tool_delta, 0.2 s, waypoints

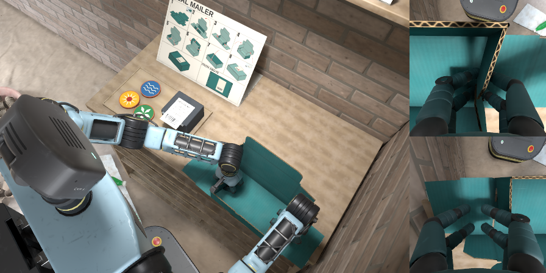R 249 1136 268, 0 100 0, -76 0 65, 16, tips 19 -19 128, 19 13 126, -19 13 126, -19 -13 126. L 70 1174 438, 1 100 0, -76 0 65, 0, tips 18 10 128, 19 -3 128, -19 -6 128, -19 6 128. Base. Camera 1989, -1 88 47, 100 1 0

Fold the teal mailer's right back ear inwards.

R486471502501496500525t500490503i500516505m500515505r500485505 L499502510500500499500t500481490i500527481m500530480r500470480 B500500500
